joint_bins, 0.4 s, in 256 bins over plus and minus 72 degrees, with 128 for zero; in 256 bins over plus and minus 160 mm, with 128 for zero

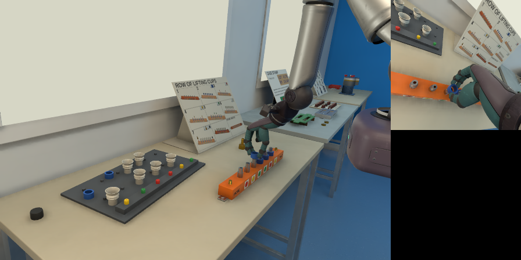R joints 23 46 2 132 2 -34 -3, 422 -118 86, 0 0 -100, 94 -35 0, 19, tips 15 29 124, 24 63 125, 7 62 125, -10 42 56, -22 42 51. Torso joints 844. Base. Camera 129 728 418, 51 -81 -29, -84 -55 6

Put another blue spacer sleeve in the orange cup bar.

128 130 128 127 128 127 128 12 128 128 128 128 128 128 128 128 128 128 128 128 128 128 128 128 128 128 128
